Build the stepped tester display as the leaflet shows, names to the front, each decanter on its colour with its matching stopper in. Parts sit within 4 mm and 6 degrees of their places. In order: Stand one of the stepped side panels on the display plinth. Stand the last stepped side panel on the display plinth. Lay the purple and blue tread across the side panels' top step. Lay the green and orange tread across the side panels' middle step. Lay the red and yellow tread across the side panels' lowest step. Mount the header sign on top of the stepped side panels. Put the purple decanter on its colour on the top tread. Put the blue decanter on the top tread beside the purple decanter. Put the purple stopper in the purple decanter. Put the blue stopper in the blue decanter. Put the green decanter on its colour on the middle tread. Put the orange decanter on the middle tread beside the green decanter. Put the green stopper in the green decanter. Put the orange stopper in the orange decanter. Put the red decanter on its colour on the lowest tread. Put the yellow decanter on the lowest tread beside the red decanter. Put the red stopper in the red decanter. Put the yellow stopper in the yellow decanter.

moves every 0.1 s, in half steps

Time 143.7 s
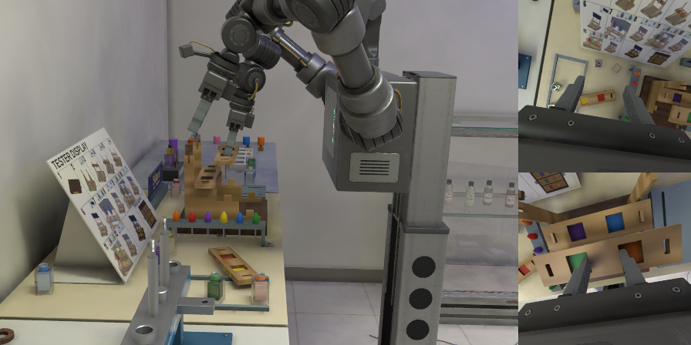C514 R481588647475597501502499600046e489491700 L466553560458591501501499600061e527485506

R517600492e455566454
R506576497e465556470
R501548501e479536484
R500520500
hold
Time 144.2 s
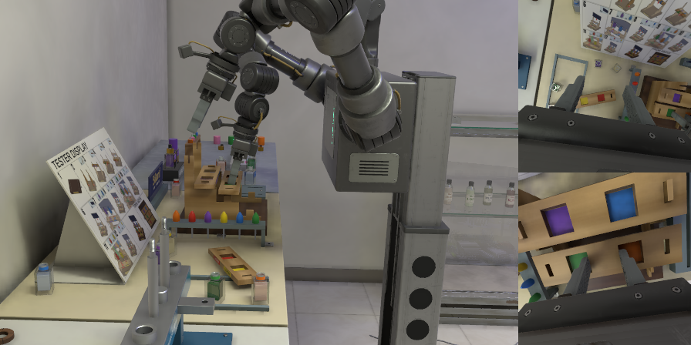C514 R483605646476597501502500600046e482503692 L466553560458591501501499600061e527485506

hold
hold
hold
R497500500500498500500
R494504497501498499500
R494508497
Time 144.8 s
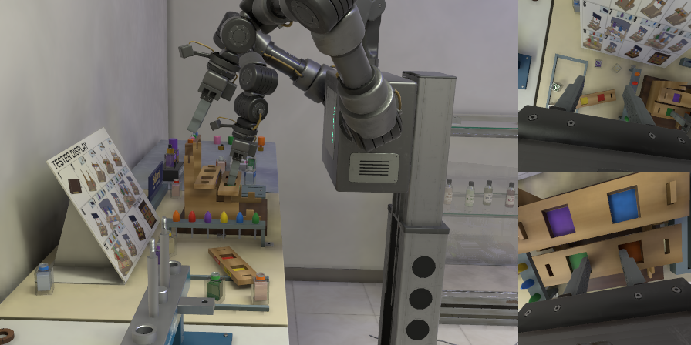C514 R483605646476597501501499600046e482503692 L466553560458591501501499600061e527485506

R496510499
R497510500
R500510500
R500510500
R500510500
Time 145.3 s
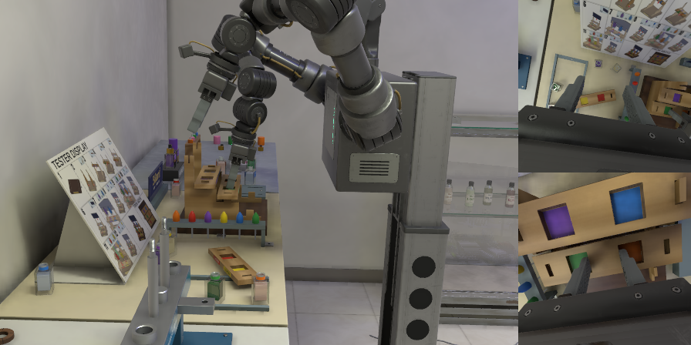C514 R482608646476597501501499600046e481505691 L466553560458591501501499600061e527485506

R500510500
R500510500
R501512501
R501510501
hold
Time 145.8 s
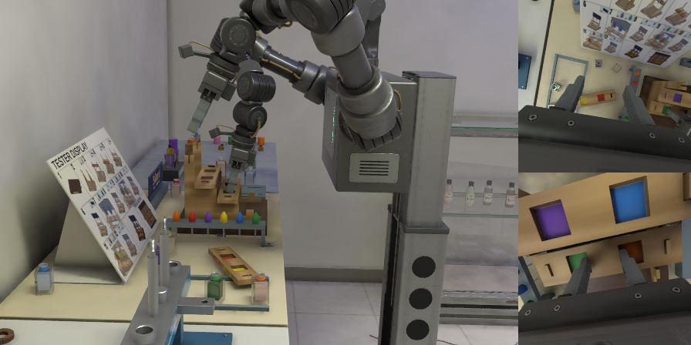C514 R482610646476597501501499600046e480508691 L466553560458591501501499600061e527485506

R500502500
hold
hold
R500500500500500500516 L501488501500506500500
R500496500 L504478501499516499500
R501478501 L510490502500532497500
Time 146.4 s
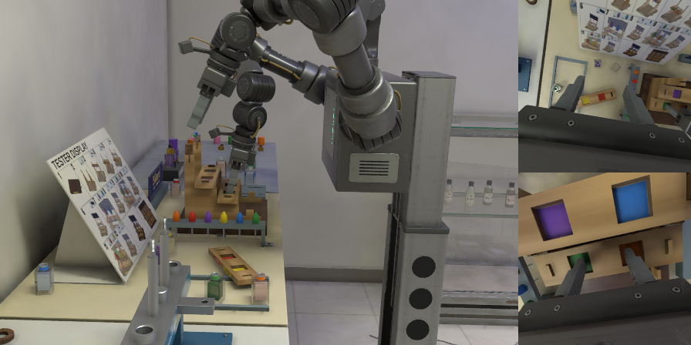C514 R482610646476597501501499600062e479508691 L466550560458591503508500600061e528485506

R499452507 L514516503500550494500
R493426527500500503500 L520546503500566492500
R487412549501500504500 L523562503497576491500e496556453
R481408575500500506500 L524574505497580491500e493556459
R478410592500500508500 L525576506496582493500e489550469
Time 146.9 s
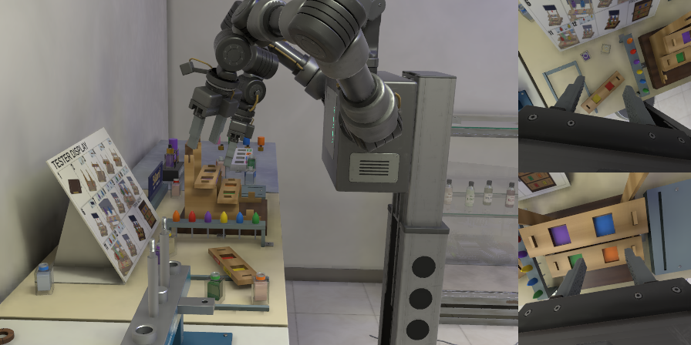C514 R479591656473596501501500600062e487495705 L471563561473593523562499578061e528497495

R476416599500500508500 L527574505496580493500
R476416599500500508500e573460621 L527574502493582493500
R475416597500500508500e579468618 L525574497492582494500
R476416596501500510500e585474610 L525574497492582497500
R476416596501500510500e594472596 L524572499492580497500
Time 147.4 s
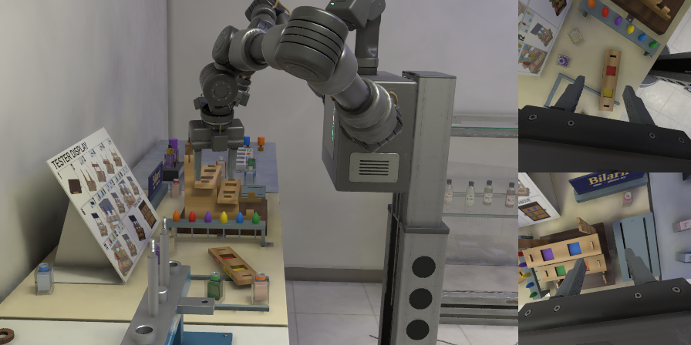C514 R473570680465594500501500600062e505486735 L478582561496596528598498520061e522506493

R475416597501500510500e595480589 L525574497490580498500
R475418594500500508500e585494579 L524574496492580500500e450530518
R476422590500500508500 L524576493492582500500e447534518
R481436575501500507500 L523576492490582501500
R484456555 L520574492490582504500
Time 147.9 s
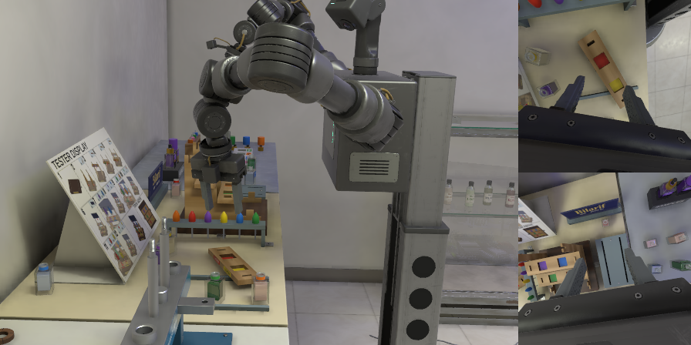C514 R468552702459591500500500600062e525484754 L484600560512598517589497454061e510512498

R491486534501502504500 L520576492491582506500
R494506517 L518574493493580504500e450540526
R499512504 L517572492494576506500e454544525
L516566493494568506500
L511558494497548506500
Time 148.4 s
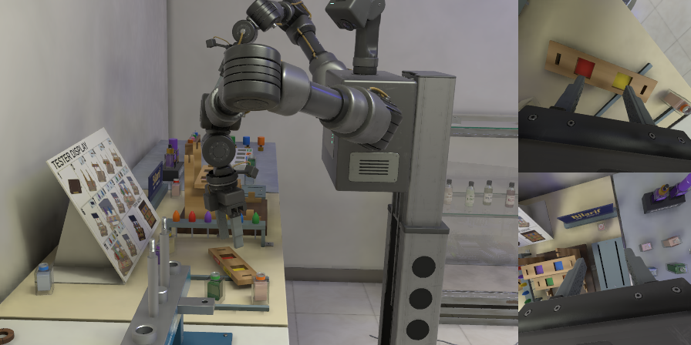C514 R467552705458591500501500600062e526486758 L488618558514599502544496410061e498521504

L507548499499530504500
L503528500
L500512500499504501500
hold
hold
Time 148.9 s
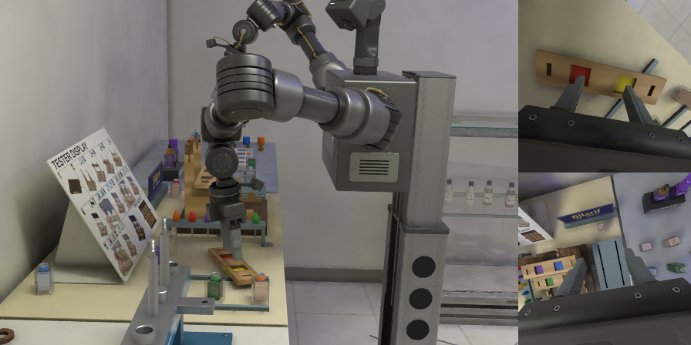C514 R467552705458591500501500600062e526486757 L488623558513599500536495407061e495525506

hold
L501512501
L501528501
L501534501499500499500
L499530501499500499460
L499516501500500500460
